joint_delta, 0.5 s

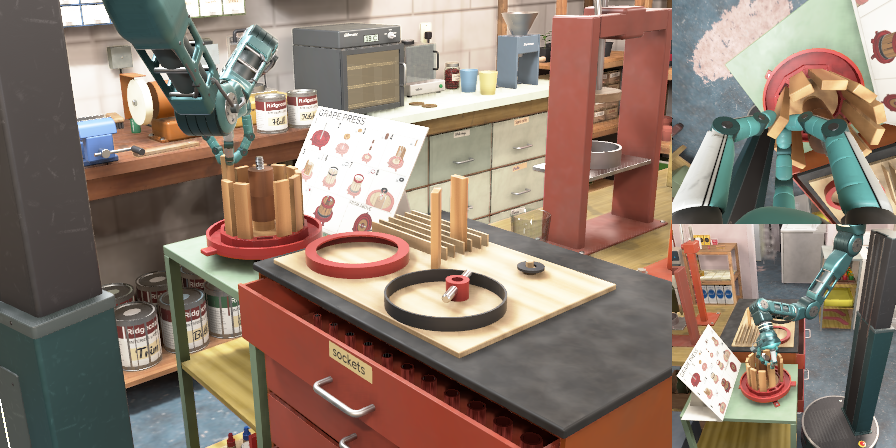R joints -24 35 79 44 -102 114, 493 277 124, -2 5 -100, 26 -96 -5, 9, tips 0 -19 153, 9 5 149, -8 5 150. Torso joints 834. Base. Camera -541 -871 481, 73 61 -32, 63 -77 -4

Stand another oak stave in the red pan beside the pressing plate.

R501495492501508481491t500515493i496492496m505492496
